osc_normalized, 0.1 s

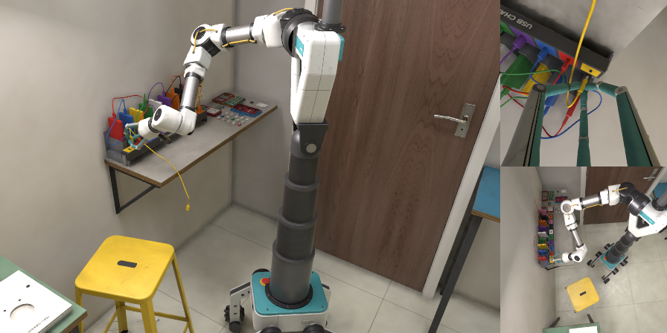R 627 -325 933, 57 -58 -58, 71 70 -1, 3, tips 0 -12 199, 4 4 198, -5 3 198. Base. Camera 324 1204 1737, -10 -85 -52, -100 9 4

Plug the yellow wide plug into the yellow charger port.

[0.007, 0.001, -0.009, 0.003, -0.004, 0.010, 0.77, 0.000, 0.000, 0.000, 0.000, 0.000, 0.000, 0.000, 0.000, 0.000, 0.000, 0.000, 0.000]
